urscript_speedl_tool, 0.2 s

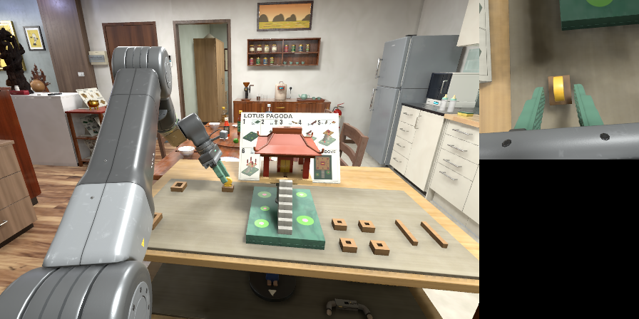R -57 375 836, 50 86 -7, -13 -1 -99, 36. Base. Camera 1299, 0 34 94, 100 0 0

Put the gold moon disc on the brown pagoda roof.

speedl(in_tool([0.000, -0.004, 0.050, 0.00, 0.00, 0.00]), a=5)
rq_move(172)
set_base([0.000, 0.000, 0.00])
